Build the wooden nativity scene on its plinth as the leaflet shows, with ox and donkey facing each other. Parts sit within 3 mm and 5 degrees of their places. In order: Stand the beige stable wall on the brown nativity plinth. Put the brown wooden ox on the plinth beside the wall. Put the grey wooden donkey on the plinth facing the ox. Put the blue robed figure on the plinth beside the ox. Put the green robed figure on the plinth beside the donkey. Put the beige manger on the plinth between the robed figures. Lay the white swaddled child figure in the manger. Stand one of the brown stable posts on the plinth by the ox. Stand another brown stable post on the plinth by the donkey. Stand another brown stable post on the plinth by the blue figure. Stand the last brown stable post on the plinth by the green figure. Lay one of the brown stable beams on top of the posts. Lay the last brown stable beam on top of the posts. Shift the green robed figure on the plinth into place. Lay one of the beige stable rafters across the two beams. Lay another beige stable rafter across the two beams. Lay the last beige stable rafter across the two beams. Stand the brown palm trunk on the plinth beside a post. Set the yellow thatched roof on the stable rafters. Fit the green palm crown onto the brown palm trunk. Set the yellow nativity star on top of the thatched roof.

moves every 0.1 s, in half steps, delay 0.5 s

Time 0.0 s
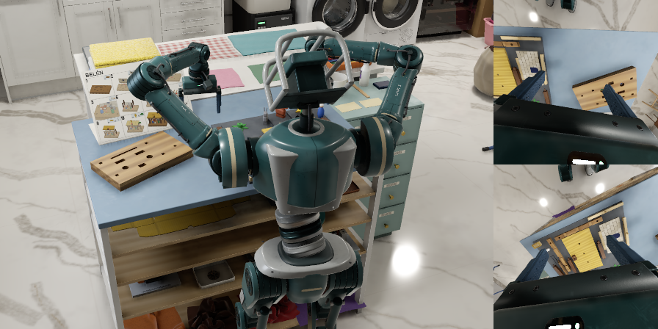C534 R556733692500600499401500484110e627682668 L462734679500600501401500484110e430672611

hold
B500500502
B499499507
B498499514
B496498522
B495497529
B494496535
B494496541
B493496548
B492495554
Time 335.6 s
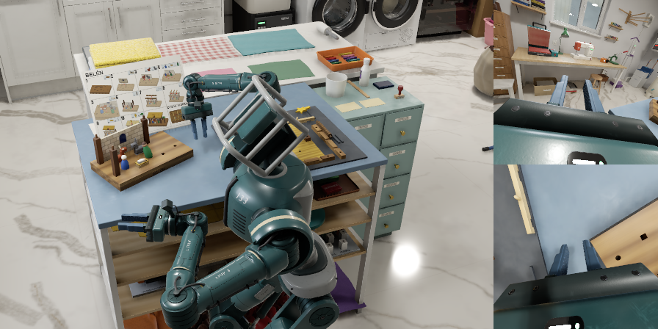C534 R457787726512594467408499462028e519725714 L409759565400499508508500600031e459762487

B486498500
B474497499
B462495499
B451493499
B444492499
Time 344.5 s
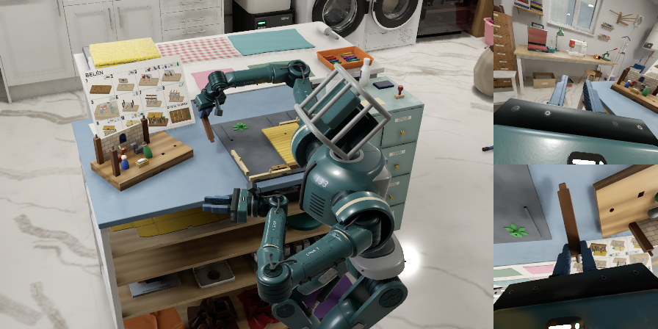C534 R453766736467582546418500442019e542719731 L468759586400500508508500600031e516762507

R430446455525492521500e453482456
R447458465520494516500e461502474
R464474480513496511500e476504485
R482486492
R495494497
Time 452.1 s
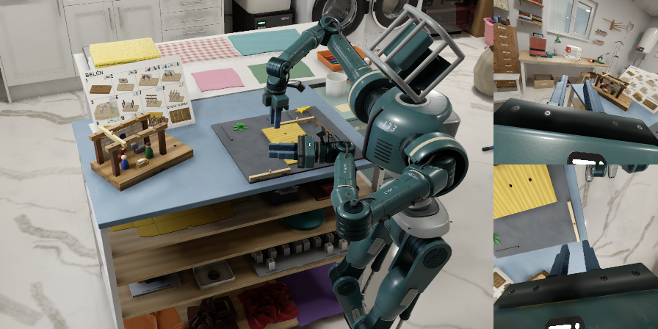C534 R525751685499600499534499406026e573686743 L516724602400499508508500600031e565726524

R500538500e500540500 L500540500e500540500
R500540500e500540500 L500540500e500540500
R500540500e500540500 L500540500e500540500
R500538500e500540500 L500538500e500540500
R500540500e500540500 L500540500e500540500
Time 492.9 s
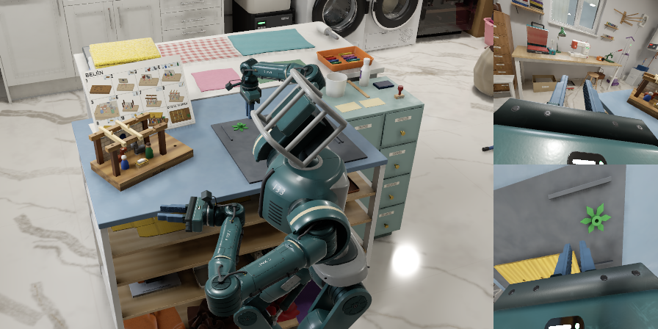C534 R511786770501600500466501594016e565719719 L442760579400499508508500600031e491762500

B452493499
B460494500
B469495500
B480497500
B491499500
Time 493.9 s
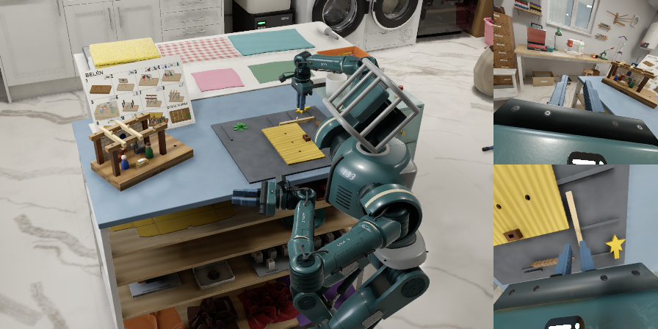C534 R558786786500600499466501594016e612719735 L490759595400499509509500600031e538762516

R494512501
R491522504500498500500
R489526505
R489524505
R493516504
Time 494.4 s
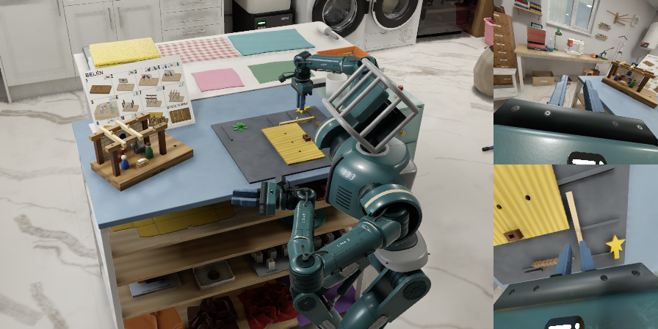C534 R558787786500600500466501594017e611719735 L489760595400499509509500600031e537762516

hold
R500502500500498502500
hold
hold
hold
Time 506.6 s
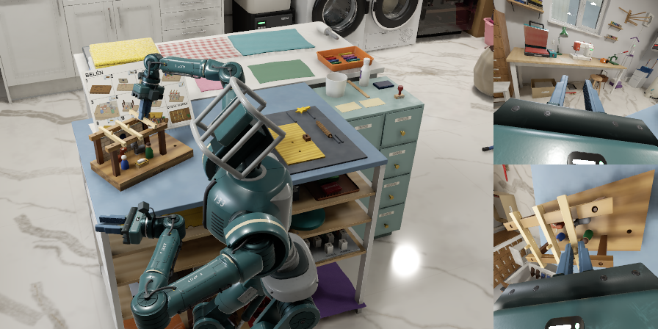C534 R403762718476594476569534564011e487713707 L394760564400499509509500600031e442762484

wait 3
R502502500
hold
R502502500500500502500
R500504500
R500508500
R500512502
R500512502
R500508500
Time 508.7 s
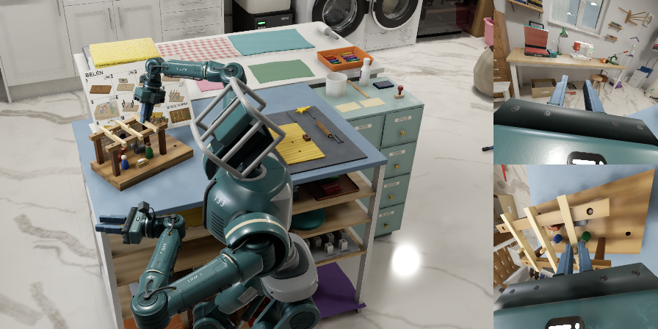C534 R404766719477595477569532565011e488713707 L394760564400499509509500600031e442762484

R500504500517500484500
R500504500512500489500
R500502500505500495500
R500502500
hold
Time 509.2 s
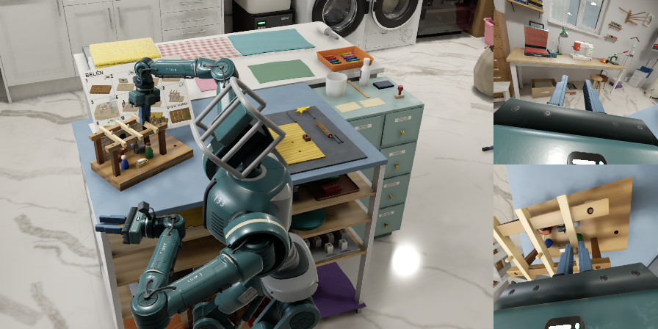C534 R404767719494600494573508568011e479706702 L394760564400499509509500600031e442762484

hold
R500502500500500500510
R500502500500500500509
hold
hold
hold
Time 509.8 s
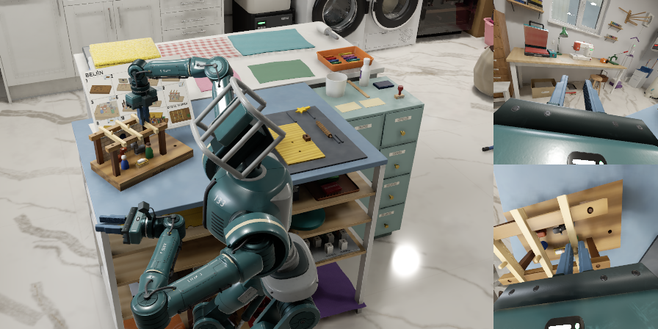C534 R404767719500600499573501568011e476705700 L394760564400499509509500600031e442762484

hold
R500492502
R500482500
R500468500
R500458500
R500450500
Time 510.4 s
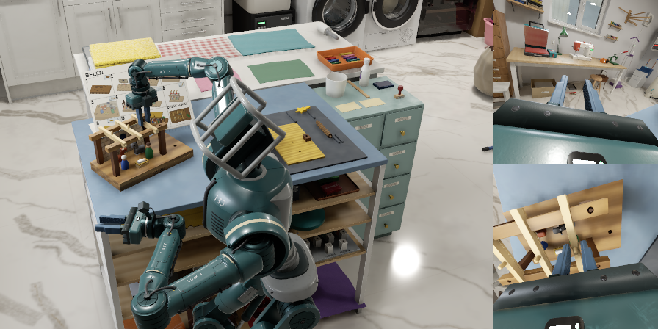C534 R404767719500600499573501568020e476705700 L394760564400499509509500600031e442762484

R500450498502502500515
R501464487505506505500e512488491
R502480473512514509500e531494499
R506500454522526515500e548498501
R510518438531536519500e556498501
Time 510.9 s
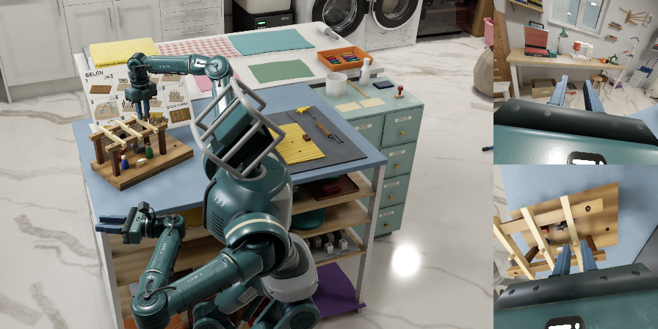C534 R404759719500600499573501569020e477703699 L394760564400499509509500600031e442762484

R520524434536540520500e549498499
R527522438536540520500e532498497
R526516453528532514500e516500498
R519508469518522508500e502502501
R509504486507510504500e499504504
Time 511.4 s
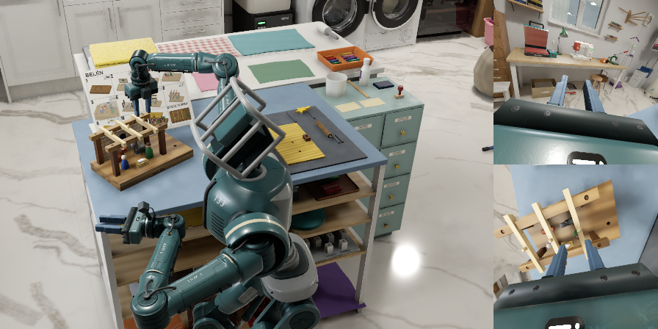C534 R405755709491598516584499554035e486700697 L394760564400499509509500600031e442762484

hold
hold
hold
B499500500
B496499500
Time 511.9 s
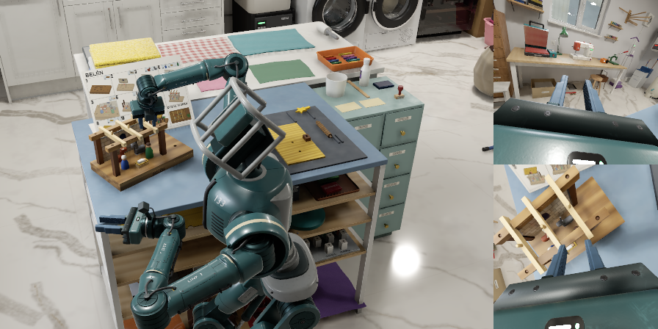C534 R411758698486590541595500531035e490700697 L394760564400499509509500600031e442762484

B491499500
B485498500
B479497501
B473496501
B467495501
R502500500 B462494501
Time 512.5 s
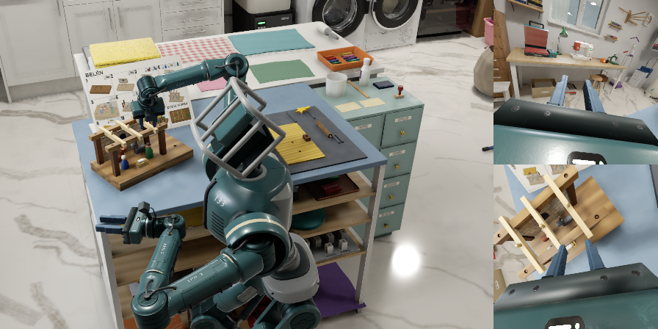C534 R411758698487591540595500531035e491700697 L394760564400500509509500600031e442762485

B457493501
B452493501
B448492501
B444491501
B440491501
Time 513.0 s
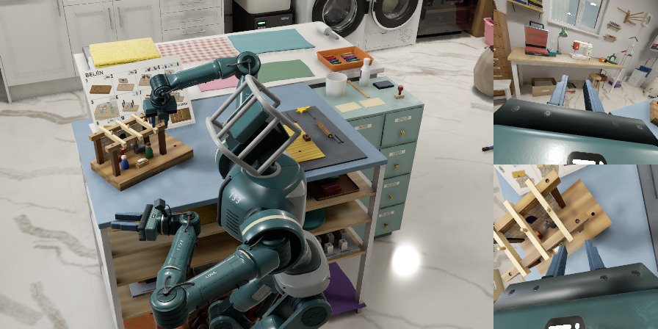C534 R425758703487591540595500532035e507700703 L408760568400500509509500600031e459762490

B437491502
B434490502
B432489502
B430489501
B429489501
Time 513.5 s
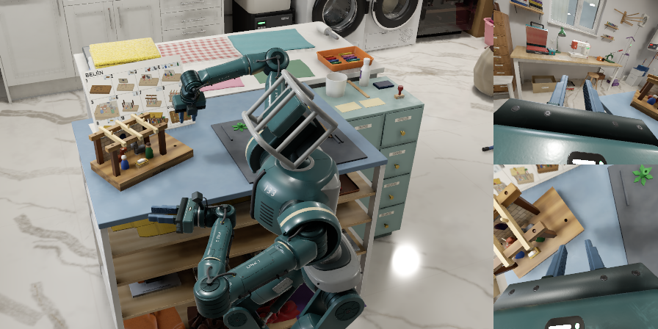C534 R449758710486591540595500532035e528700710 L432760576400499509509500600031e481762497

B428489502
B428489502
B429489502
B430490501
B432490501
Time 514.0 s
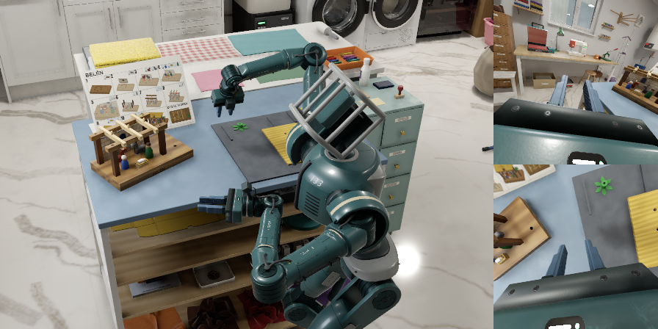C534 R483758722486591540594500533035e562700722 L468760588400499508508500600031e517762509

B434490502
B436490502
B439491501
B442491501
B446492502
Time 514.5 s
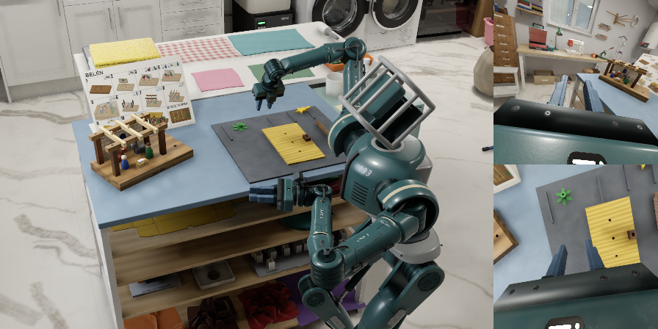C534 R524758736486591540594500533035e606700738 L509760602400499507507500600031e562762524

B451492501
B456493501
B461494501
B466495501
B471496501
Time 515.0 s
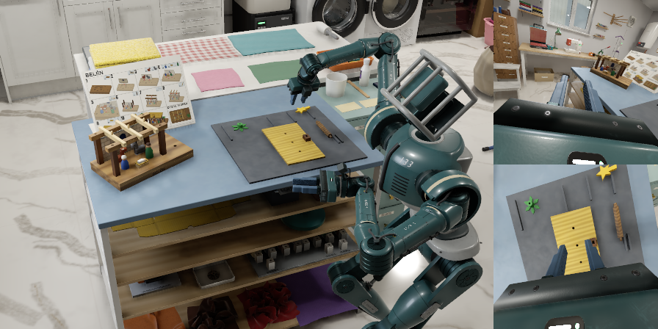C534 R555758747485591540594500534035e637700749 L542759612400499507507500600031e594762535

B477497500
B484497500
B490498500
hold
hold
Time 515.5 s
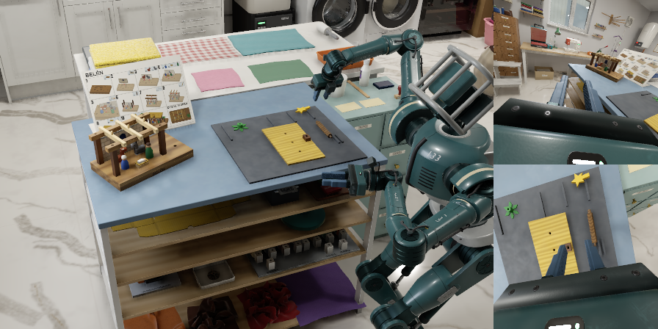C534 R576758754485591540594500534035e656700756 L563759620400499506506500600031e614762542

hold
hold
hold
hold
hold
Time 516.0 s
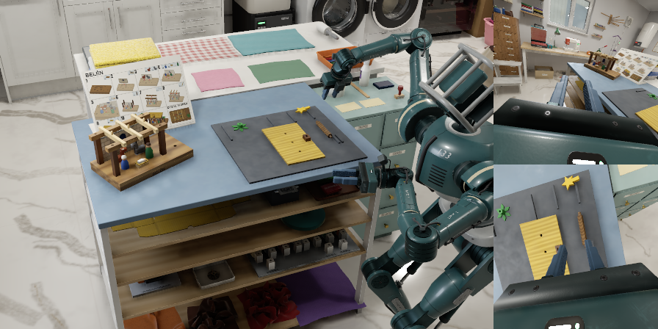C534 R582758757485591540594500534035e661701758 L569759622400499506506500600031e619762544

R502508500e498508509
R502520501e498518517
R503534503e495528524
R505544503e495526522
R507550503500502500500e498520517
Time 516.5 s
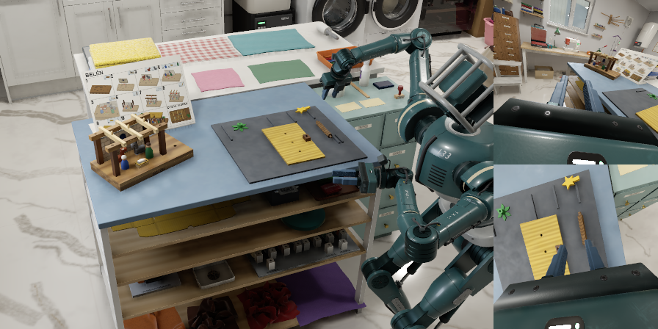C534 R582758756485591540594500534035e661700758 L569760622400499506506500600031e619762544

R507554503e496514511
R507556504
R507556504
R507556503
R507554503500502500500
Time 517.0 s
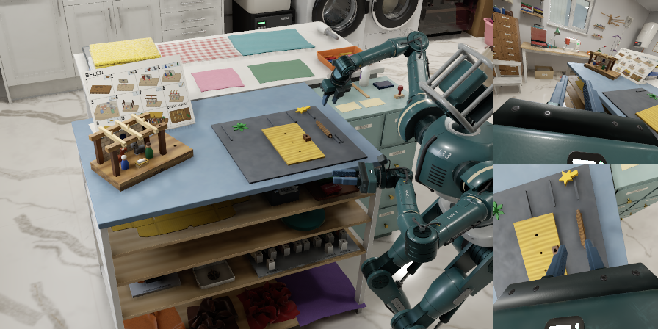C534 R583766757485591540594500534035e660705762 L569759622400499506506500600031e619762544

R507552504
R507548503
R507536503
R504524501
hold
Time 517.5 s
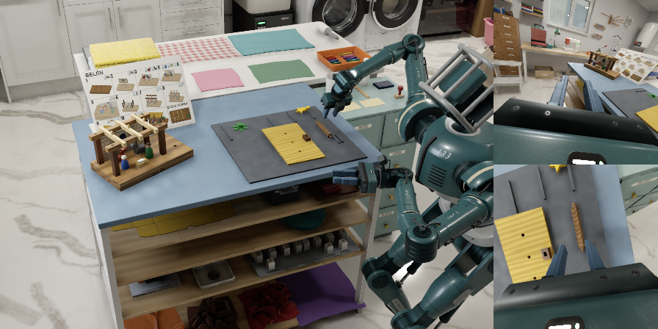C534 R585782758486591540594500533035e658709765 L569760622400499506506500600031e619762544

R500504500
hold
hold
hold
hold
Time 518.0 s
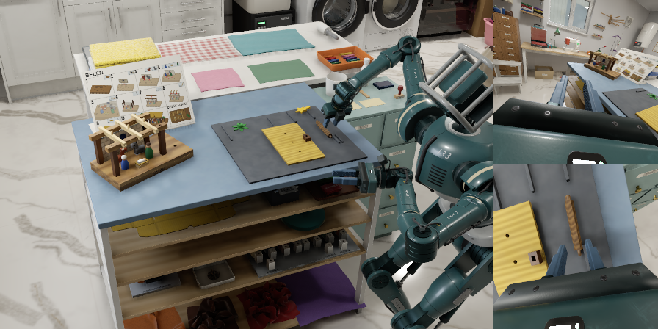C534 R586792759486591540595500533035e656712767 L569760622400499506506500600031e619762544

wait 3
R500506500
R500514502
R500526502
R500534500498502500500
R498534500
R498530500
R500524500
R500518500
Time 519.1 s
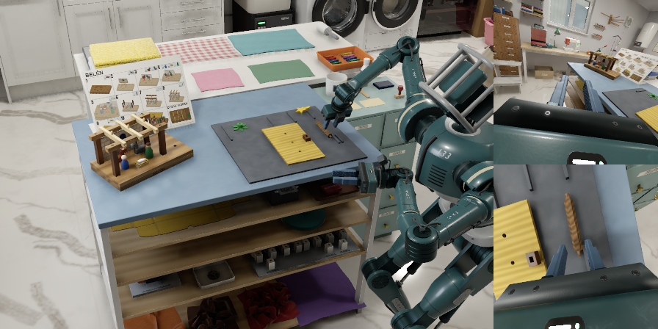C534 R586794759486591540595500533035e655712767 L569760622400499506506500600031e619762544

R500512500
R500512500
hold
hold
R500510500
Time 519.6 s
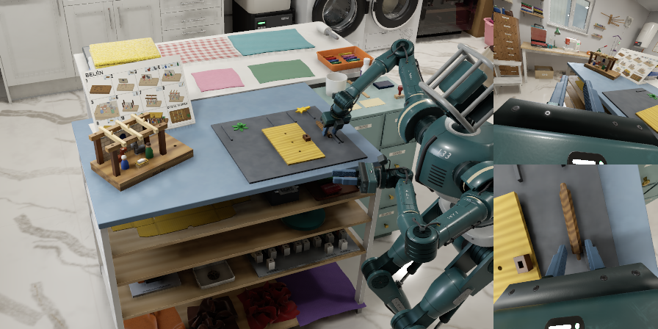C534 R586802759486591540595500532035e652716769 L569759622400499506506500600031e619762544

R500508500
R500504500
R500500500
R500498500500500502500
hold
R500498500
R500498500
hold
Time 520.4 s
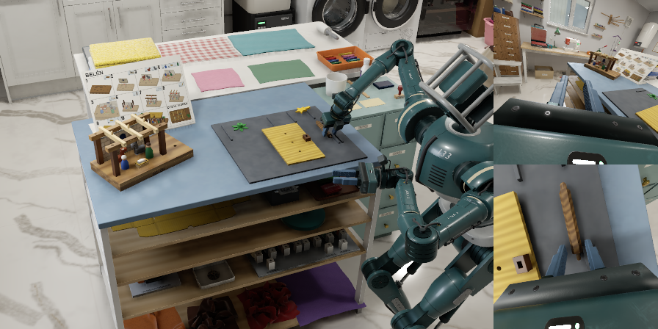C534 R586802759487591540595500532035e652716769 L569760622400499506506500600031e619762544

hold
R500500500500500500465
hold
hold
hold
hold
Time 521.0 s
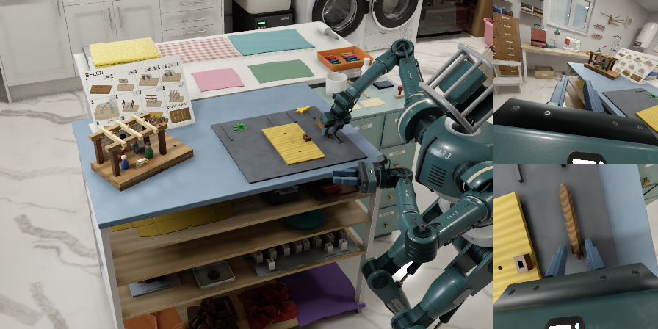C534 R586802759486591540595501532035e652716769 L569759622400499506506500600031e619762544

hold
hold
hold
hold
hold
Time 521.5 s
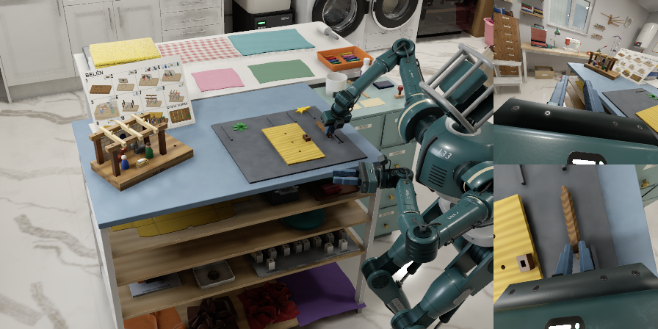C534 R586800759485590541595501532007e652715769 L569759622400499506506500600031e619762544

R499502502500500500500
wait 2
L500500500
hold
R500504500500500500533
hold
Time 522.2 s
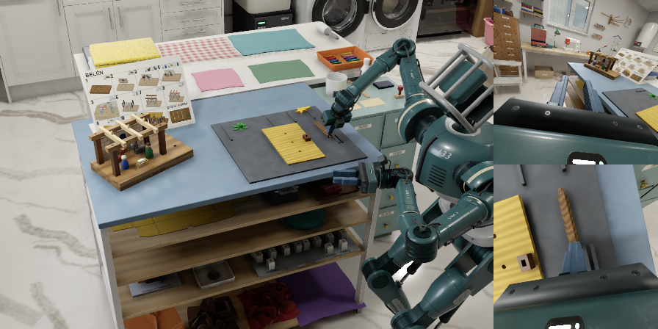C534 R586799759486590541595501532000e653715768 L569760622400500506506500600031e619762544

hold
hold
R500502500
hold
hold
hold
